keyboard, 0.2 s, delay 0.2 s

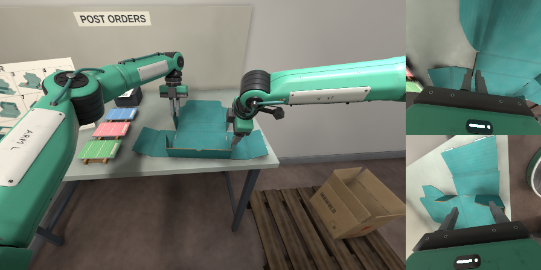R 111 368 441, -7 92 37, -3 37 -93, 75. L -121 400 601, -1 95 -30, 100 -1 -5, 10. Base. Head 1 41. Camera 466, 0 66 75, 100 0 0

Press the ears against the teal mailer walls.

R> a1 f3 w1 L> r1 s1 i2 x10
